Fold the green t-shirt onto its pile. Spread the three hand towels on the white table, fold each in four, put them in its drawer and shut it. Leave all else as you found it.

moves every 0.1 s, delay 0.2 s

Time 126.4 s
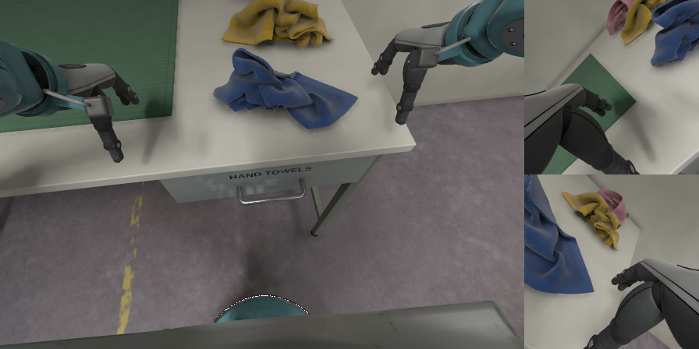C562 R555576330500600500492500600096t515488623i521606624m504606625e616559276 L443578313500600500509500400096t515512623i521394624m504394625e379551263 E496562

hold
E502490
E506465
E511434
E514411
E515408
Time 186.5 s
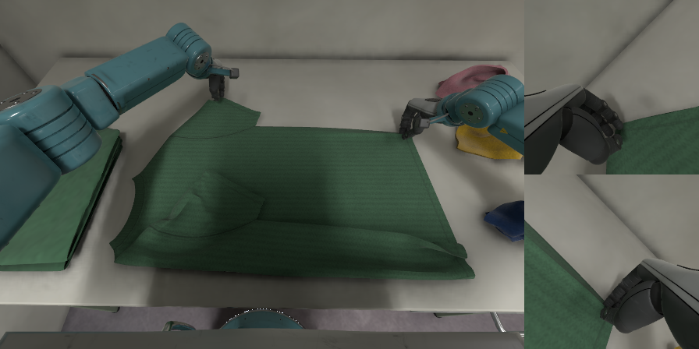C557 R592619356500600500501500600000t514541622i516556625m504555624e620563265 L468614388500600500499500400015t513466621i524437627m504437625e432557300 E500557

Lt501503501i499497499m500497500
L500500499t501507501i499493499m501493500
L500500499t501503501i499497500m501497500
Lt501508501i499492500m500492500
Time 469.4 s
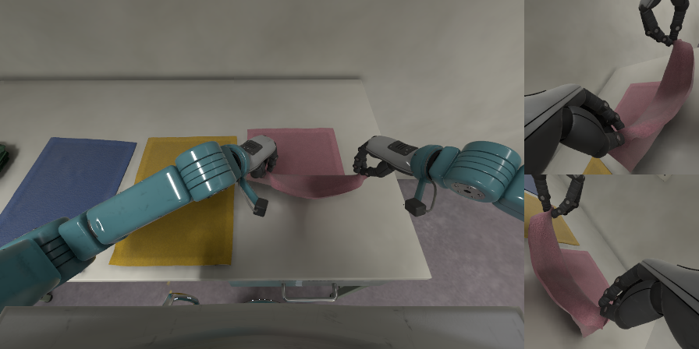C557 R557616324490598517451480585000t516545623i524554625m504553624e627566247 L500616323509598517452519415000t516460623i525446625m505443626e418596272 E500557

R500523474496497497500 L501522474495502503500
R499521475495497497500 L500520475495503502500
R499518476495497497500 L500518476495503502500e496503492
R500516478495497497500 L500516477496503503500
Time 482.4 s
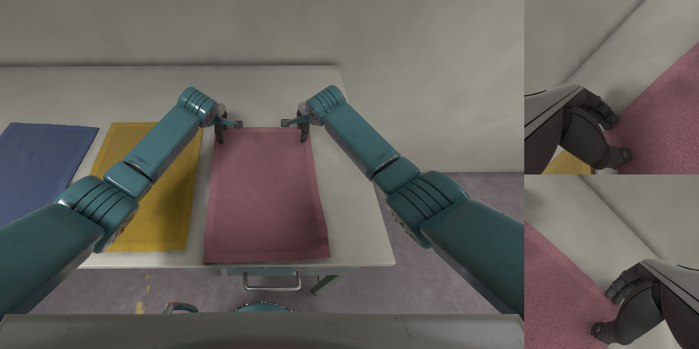C557 R530640377500600500500500600041t515518624i521574625m504574625e563585288 L468639376500600500500500400041t515481625i521426625m504426625e436587286 E500557

Rt501506499i500497500 Lt500494499i500503500
Rt501513498i500492499m500496499 Lt501488498i500507499m500503500
Rt502518496i500489498m500494499 Lt501486497i500509498m500505499
Rt501517497i500489498m500494499 Lt501488497i500509498m500505499
Rt501510498m500495500 Lt501492498i500506499m500505499
Rt500503500m500496500 Lt500495499i500504500
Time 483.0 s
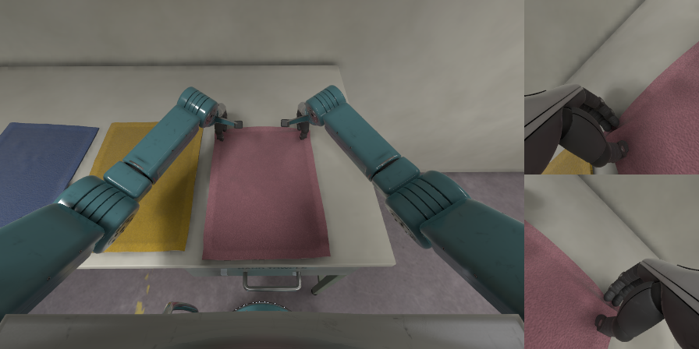C557 R530640377500600500500500600024t516529623i521567624m504570624e563585288 L468640376500600500500500400026t515472623i521432624m504429625e436587286 E500557

Rt500499501i500499501 Lt500495500i500504500m500503500
Rt499497501 Lt500495499i500504499m500503500
Ri500500501m500499501 Lt500495499i500505499m500504500
Rt499499501i500499500m500499501 Lt500495499m500504500
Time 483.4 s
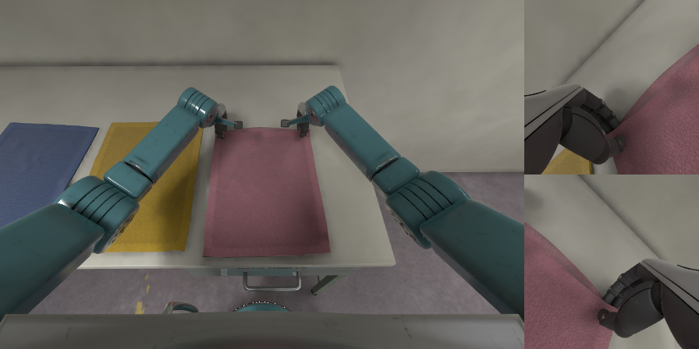C557 R530640377500600500500500600011t516537622i521561624m504564624e563586288 L468640376500600500500500400012t516463622i521439624m504435624e436587286 E500557

Li500504500
Rt500501500i500499500m500498500 Lt500495499i500504499m500503500
Rt501507498i500495499m500496499 Lt501493498i499506499m500504500
Rt501510497i500493498m500495499 Lt501491497i499507498m500504499
Rt502517494i499488496m500493498 Lt501488496i499509497m500505499
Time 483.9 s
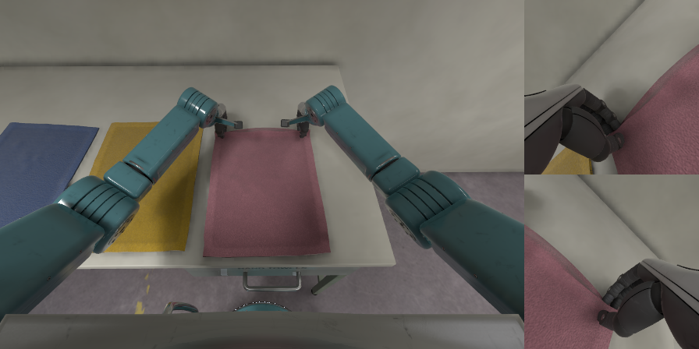C557 R530640377500600501500499600010t516536623i521560624m504563624e563586288 L468640376500600500500500400005t516460621i521442624m504439624e436587286 E500557

Rt502518493i499487495m500493498 Lt501485494i500511496m500506498
Rt502520491i499486494m501493497 Lt502482493i500513495m500507498
Rt503521490i500484493m501493497 Lt502480491i499515494m500507497
Rt503522489i500483493m501493497 Lt502478490i499517493m501508497
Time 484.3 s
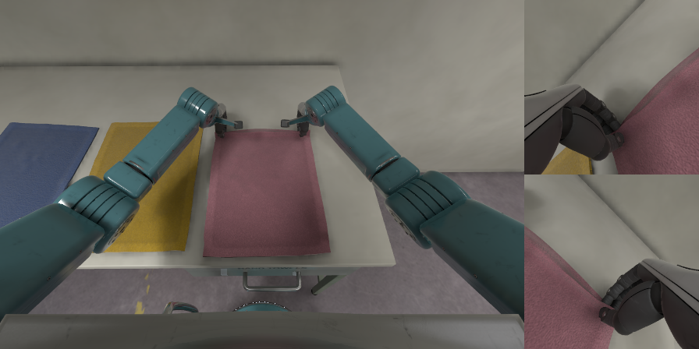C557 R530640377500600500500500600002t516541622i520557624m504558623e563586288 L468640376500600500500500400002t516459622i521443624m504442624e436587286 E500557

Lt503477489
Rt502523489m500492497 Li499518493m501509497
Ri497483493 Lt502476488
Li499518492m500509496
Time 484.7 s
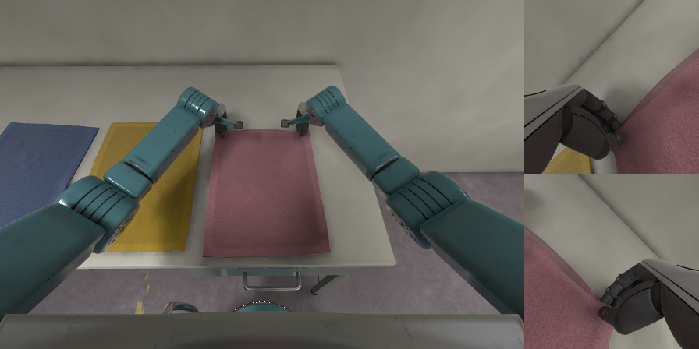C557 R530640377500600500500500600001t517541622i523557624m505557623e563586288 L468640376500600500500500400001t517459622i522443624m505442624e436587286 E500557

Rt502524489i497482493m500492497 Lt504475488i502519492m500509496
Ri498482492m500492497
Ri499481492
Rt503525488m500491497 Lt501474487m500509496
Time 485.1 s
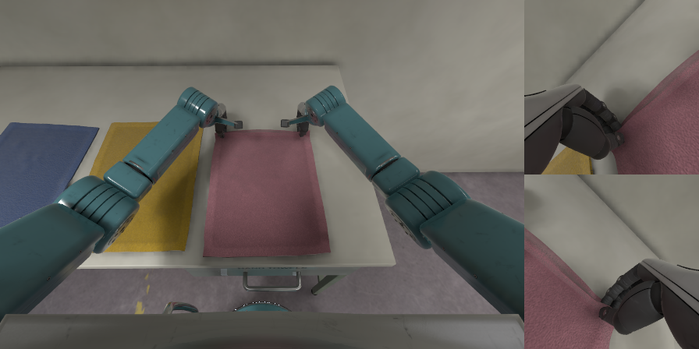C557 R530640377500600500500500600001t516541622i521557624m505556624e563586288 L468640376500600500500500400001t516459622i521444625m505444624e436587286 E500557

Rm500491496
Rt503526488 Lt500473487
Rm500491496
hold
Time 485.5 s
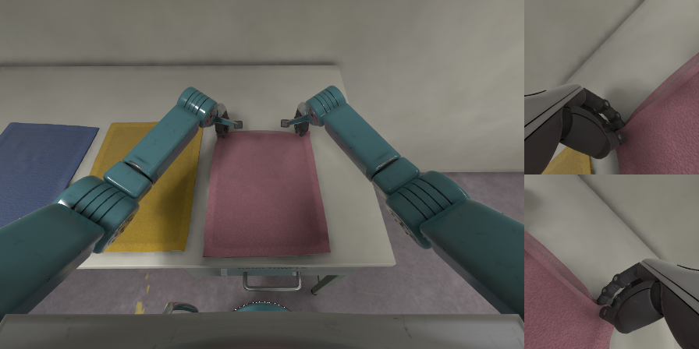C557 R530640377500600500500500600000t515542622i527552624m504556624e563586288 L468640376500600500500500400000t519460623i526445624m504445624e436587286 E500557

Rm501490496
R501502500t504525487 L500502499
R501496498 L500496498
R501489496 L500489496
R501481495 L500481495m501509496
R501476494 L500476494501500500500
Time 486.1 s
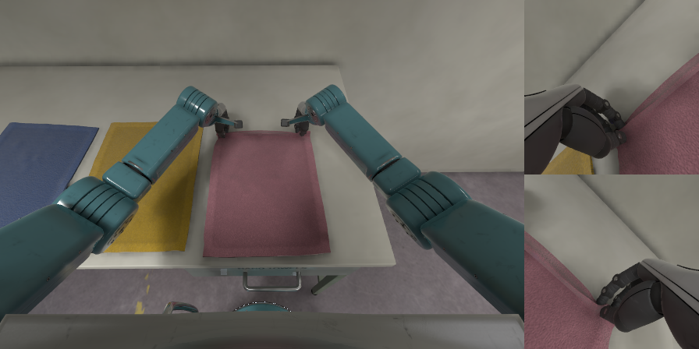C557 R530638376500600500500500600000t515543622i527552624m504555625e563586287 L468638375500600500500500400000t519460623i527445625m504445624e436587285 E500557

R500475492501500500500 L500475492
R500476490 L500476490t500473487i493518492
R501476486 L500476486501500500500
R501476481500500500500 L501475481
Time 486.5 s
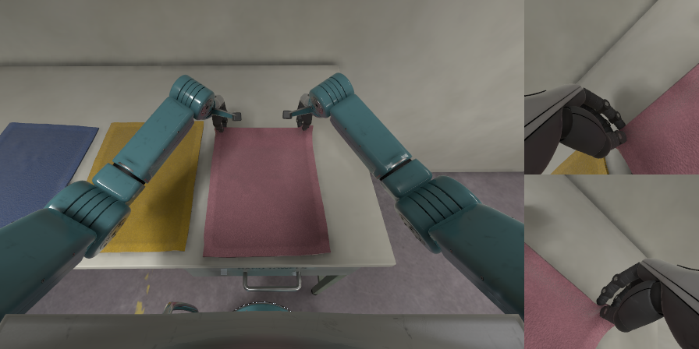C557 R530629373500600501500499600000t515543622i527552624m504555625e567587286 L468629372500600501501501400000t520460623i527445625m505445624e432588284 E500557

R501477477501500500500 L501477476t500472487
R501479475e515505491 L501479474501500500500i493519491
R501482473501500500500 L500483473t500472486e488506490
R501485472501500500500 L501485473501500501500m500510496e488505490
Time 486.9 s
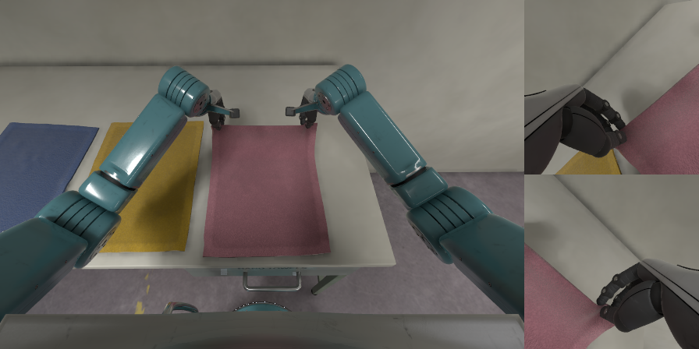C557 R531620367500600502500498600000t515543622i527552624m504555625e572589283 L469620365501600502500502400000t519459623i526445625m505445624e428590281 E500557

R501487471501500500500 L501487471501500501500i494520491
R502488470501500500500 L501489469501500500500
R502491469501500500500 L501491469501500500500t501472486i496521490
R501494469501500499500i492485493 L501493469501500500500i500522490
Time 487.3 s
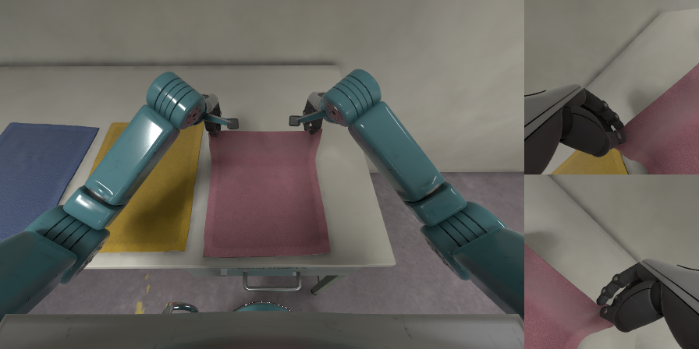C557 R531613355500600505500495600000t515543622i527552624m504555625e578592278 L469613353500600505500505400000t518459623i524444625m505446625e423593276 E500557

R502497469501500499500 L500497468501500500500
R501500469501500500500 L500500468501500500500m500509495
R501503468501500500500t504526487m501490495 L501503468501500500500
R502505468501500500500 L501505468501500501500
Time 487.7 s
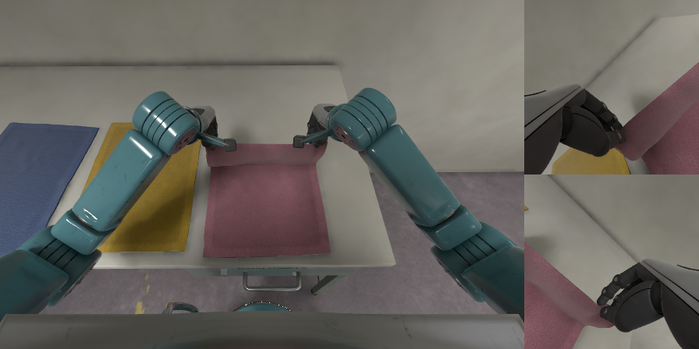C557 R532610342500600507499493600000t515543622i527552624m504555625e582596271 L470610340500600508500508400000t519459623i521444626m505447625e420597269 E500557

R501507468501500500500 L501507468501499501500
R501508469501500500500 L501508469502500500500
R501511470501500499500i493484492e512505478 L501511470e490506478
R502514472501500499500m500489495 L501514471501500500500e490505478
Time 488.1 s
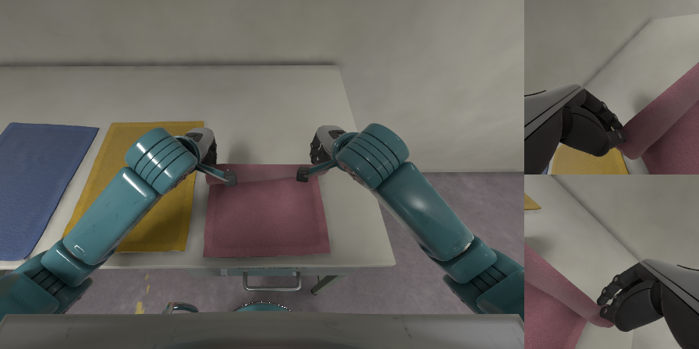C557 R532612328500600510500490600000t515543622i527552624m505555625e586600262 L470612326500600510501510400000t519459623i522444626m505447624e418601261 E500557

R501518474501500500500i494483492 L501518473e491505476
R501521475501500500500i497481491 L501521475501500500500e490504473
R501523479501500500500i497481491 L500523480
R501524485501500500500 L500524485501500500500
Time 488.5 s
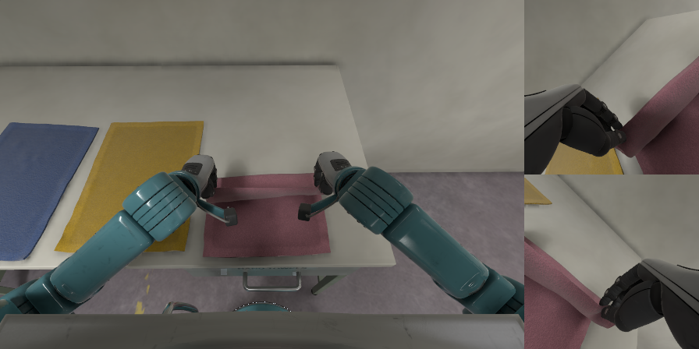C557 R532618315500599512500488599000t513543622i522554625m504555625e591602252 L471618313500599512501512401000t519459623i522444626m505447624e413604250 E500557

R501526490 L500525490
R501526492t506526487 L500526492
R501523495 L499523494
R501518496 L499519496
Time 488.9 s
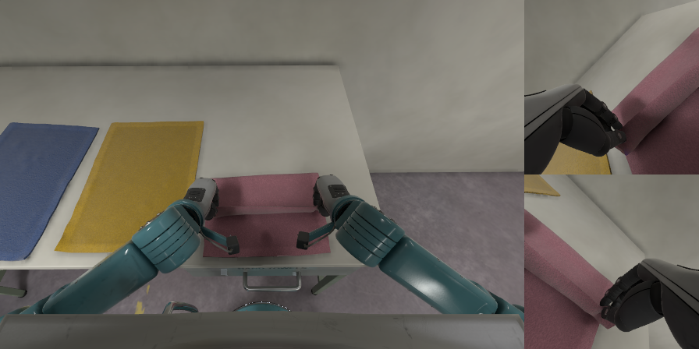C557 R533629309500599513500487599000t513543622i522554625m504555625e594603242 L471629307500599513501513401000t519459623i522444626m505447624e410605241 E500557

R501511498501500500500 L500511498
hold
L499501501
hold
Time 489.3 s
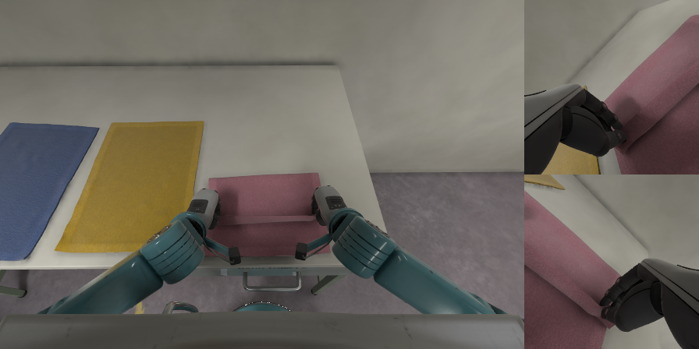C557 R533635307500599514500486599000t513543622i522554625m504555625e595603237 L471635305500599513501513401000t519459623i522444626m505447624e409605237 E500557

hold
R500501498499500500500 L499500499
R499501496498500500500 L499501498499500501500
R499501493497500500500 L498501497498500501500
R499501491497500500500 L498501496497500500500
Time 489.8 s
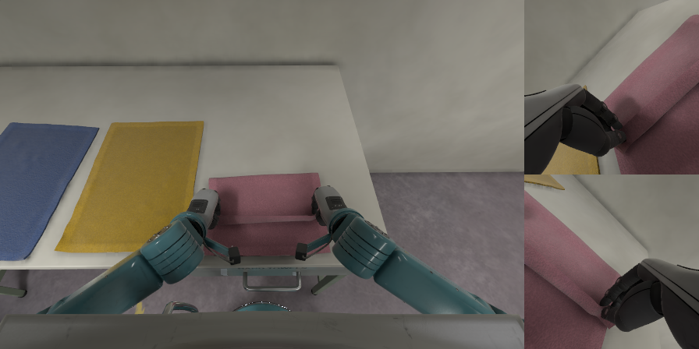C557 R533635307500599514500486599000t513543622i522554625m504555625e595603237 L471635305500599513501513401000t519459623i522444626m505447624e409605236 E500557

R499501490 L498501495497500500500
R498501491498500499500 L498501495498500500500
R499501493497500499500 L498501496498500500500
R499501494497500500500 L499501497497500500500e498499503
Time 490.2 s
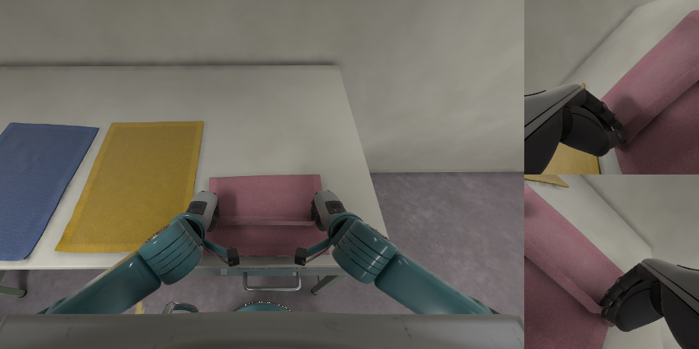C557 R532635303499599510500490599000t513543622i522554625m504555625e595603236 L470635303500600510501510400000t519459623i522444626m505447624e409605236 E500557

L500501498
hold
hold
hold
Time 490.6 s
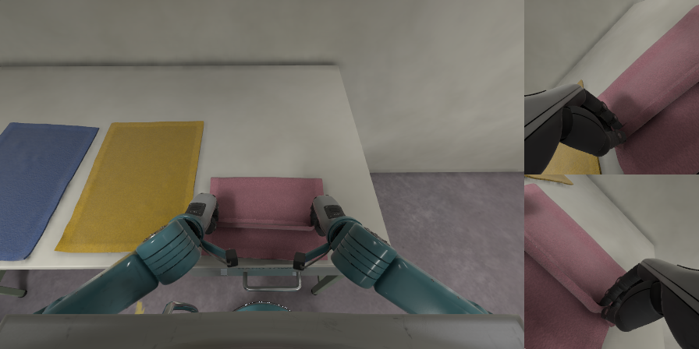C557 R532636301500600507500493600000t513543622i522554625m504555625e594603235 L470636302500600507501507400000t519459623i522444626m505447624e408604237 E500557

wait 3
R500500500499500500500t506524488i498482491m501490495 L499500500499500500500t500474487i498521490m500507496
R500500500498500500500t504513495i499490496m501494498 L499500500498500500500t498485494i499513495m500502499
R501500500498500500500t503497501i499502500m500502500 L500499501498500500500t497501500i499501499m500495501
R501500501498500500500t502493502i499504501m500503501 L500499501498500500500t496505501i500498500m500495501
R500499501497500500500t502487502i499510500m500509500 L500500500498500500500t495512501i499493500m500489501
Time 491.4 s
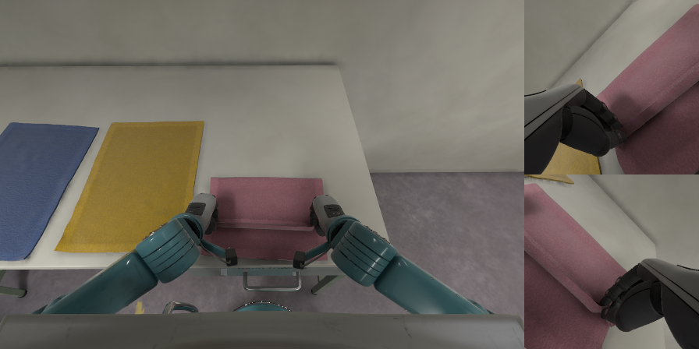C557 R532636300500600505500495600000t513542623i522554625m504556625e594603236 L470636301500600505501505400000t519459623i522443626m504447624e408604237 E500557

R499499500497500500500t502492501i499504500m500504500 L500500500497500500500t496508501i500497500m499494501
R499500500498500500500t500492500i500507500m500506500 L500500501497500500500t499508500i500494500m500493500
R500500501497500500500t500499500i500501500m500501500 L500499501497500500500t500502500i500498500m500499500
R500499502496500500500t500494500i500506500m500506500e500499509 L500499502496500500500t501506500i500493500m500494500
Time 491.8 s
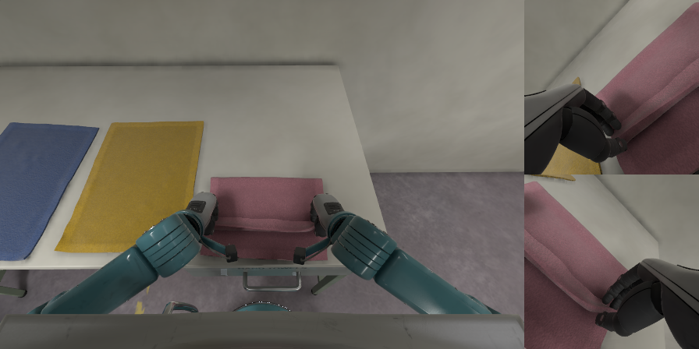C557 R532636300500600502500498600016t516531625i521562625m504562625e593604237 L470636301500600502501502400016t514469625i521438626m504437626e409605238 E500557

R500498504495500500500t500499500i500502500m500502500 L500499503495500500500t501501500i500498500m500499500
R500498504495500500500t500493500i500507500m500507500 L501498504495500500500t500506500i500494500m500494500
R499498504494500500500t500499500i500501500m500501500 L501498504495500500500t500502500i500499500m500499500
R499498504494500500500t500493500i500506500m500506500 L501498505494500500500t500507500i500494500m500493500
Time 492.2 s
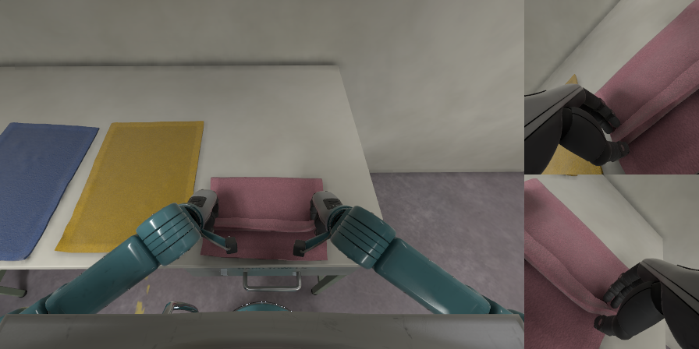C557 R532635301500600496500504600024t515527625i521566625m504567625e593603240 L470635302500600495501495400025t515473624i521433626m504433625e410605240 E500557

R500498505494500500500t500498500i500501500m500501500 L500498505494500500500t500502500i500499500m500499500
R500498505495500500500t500493500i500507500m500506500 L500498504494500500500t500506500i500494500m500494500
R500498504495500500500t500499500i500501500m500501500 L501498504495500500500t500502500i500498500m500499500
R499498504494500500500t500494500i500506500m500506500 L501498504495500500500t500507500i500493500m500493500
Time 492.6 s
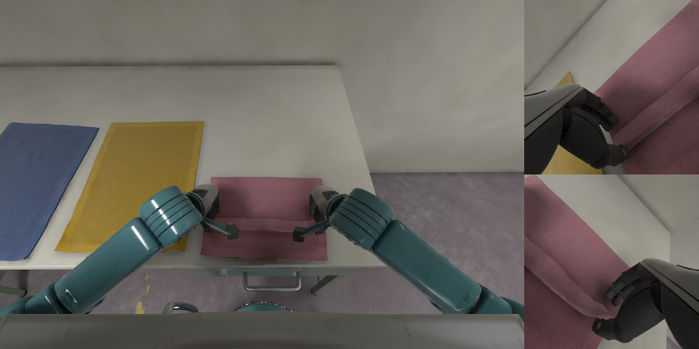C557 R532634303500599487500513599034t515522625i521571626m504571625e590604244 L470634304500599487501487401034t515478624i521429626m504429626e412605245 E500557

R499499504494500500500t500491500i500508500m500509500 L500498504495500500500t500509500i500491500m500491500
Ri500508500 L500499503496500500500
hold
hold
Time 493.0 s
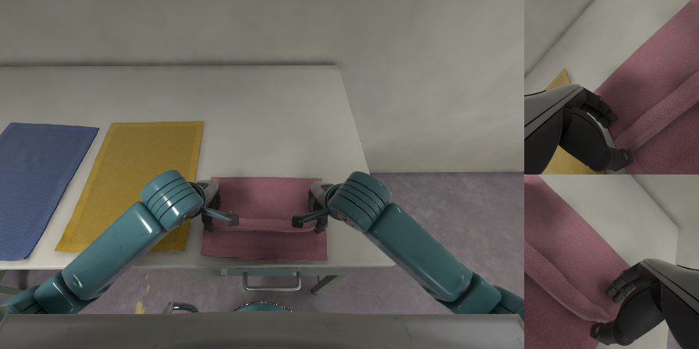C557 R531634304500598479500521598050t515515625i521579626m504579626e588604248 L470634305500598480501480402051t515486624i521420626m504420626e415605248 E500557

hold
R500502499503500500500 L500502498503500500500
R500504497506500500500 L500504497506500500500
R500505495507500500500 L500506495507500500500
